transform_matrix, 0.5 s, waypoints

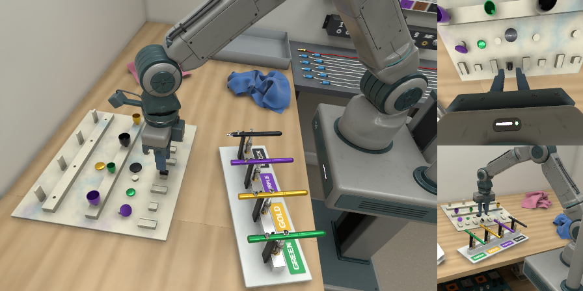R 577 240 866, 1 0 -100, 1 -100 0, 25. Base. Camera 441 654 1341, 3 -72 -70, -99 -13 9
matrix: 1.000 0.012 0.006 0.577 0.012 -1.000 0.004 0.240 0.006 -0.004 -1.000 0.866; gripper: 0.025
base: 0.000 0.000 0.000

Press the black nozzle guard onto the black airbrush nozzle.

matrix: 1.000 0.012 0.005 0.577 0.012 -1.000 0.004 0.240 0.005 -0.004 -1.000 0.832
